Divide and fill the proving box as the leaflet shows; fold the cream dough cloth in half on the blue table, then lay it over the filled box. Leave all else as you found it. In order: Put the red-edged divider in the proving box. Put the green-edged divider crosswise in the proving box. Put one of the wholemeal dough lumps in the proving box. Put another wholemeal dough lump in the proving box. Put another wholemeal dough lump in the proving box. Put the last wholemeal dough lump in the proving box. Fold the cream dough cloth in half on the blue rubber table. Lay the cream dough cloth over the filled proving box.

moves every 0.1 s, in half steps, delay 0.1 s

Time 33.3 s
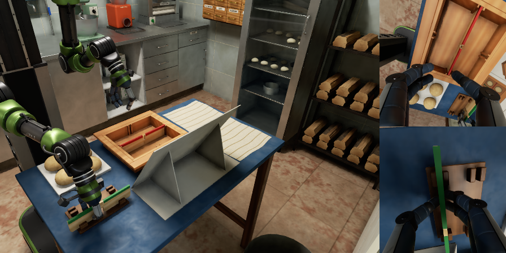C533 R427675390491599508430488570003t500489646i512509647m488509647e345599438 L435631491500600500588500452032t500525646i512476646m488476646e364609556

Rt500521488i500483491m500483491
Rt500529481i500477487m500476487
R497482500t500527482m500477487
R497452500t500527483i500476487m500476487
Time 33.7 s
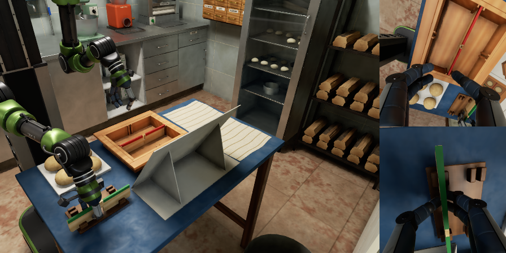C533 R427675390491599508430488570000t500491644i512508646m488508646e345599438 L435631491500600500588500452032t500525646i512476646m488476646e364609556

R495420497500504500500
R485396492500512500500t500526484
R466402479500528500500
R444430461500548500500
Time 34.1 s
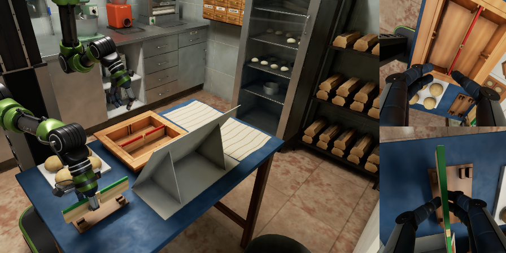C533 R426662389492599508432489573000t500491644i512508646m488508646e343601439 L435631491500600500588500452032t500525646i512476646m488476646e364609556

R423464447503564500500
R414486439503574500500
R412494436501578502500
R410498437498578501500
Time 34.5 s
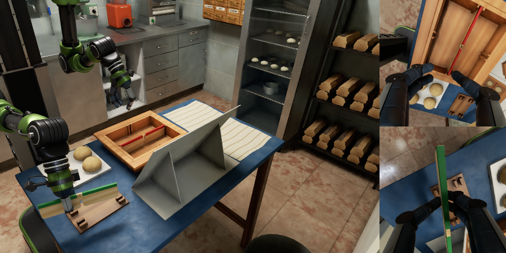C533 R414655380496599512462488592000t500491644i512508646m488508646e338602438 L435631491500600500588500452032t500525646i512476646m488476646e364609556

R410498437498578501500
R410498437500578500500
R410498437500578500500
R409500439501578502500
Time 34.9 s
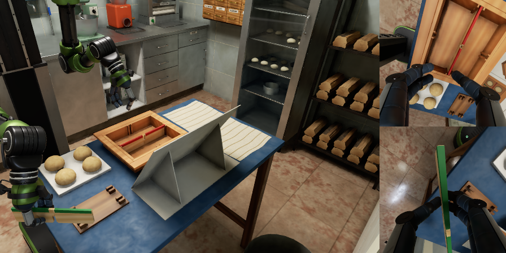C533 R400655370502599512507488599000t500491644i512508646m488508646e334604436 L435631491500600500588500452032t500525646i512476646m488476646e364609556

R411500439500578503500
R411500439498578501500
R419498445498572501500 L498498501
R431498453498560501500
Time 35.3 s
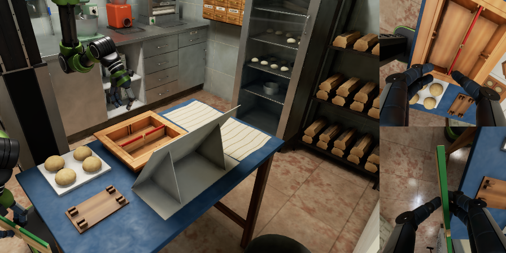C533 R385656359507599511550487586000t500491644i512508646m488508646e331603432 L435631491500600500588500452032t500525646i512476646m488476646e364609556

R452496468500542500500
R472498482
hold
hold
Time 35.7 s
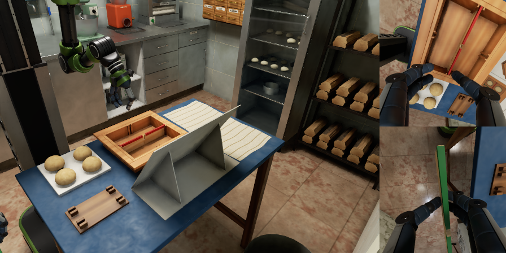C533 R377656354509599509568487572000t500491644i512508646m488508646e330603428 L435630491500600500588500452032t500525646i512476646m488476646e364609556

R498498501500500503500
hold
R500498503t500525485m500475486
hold
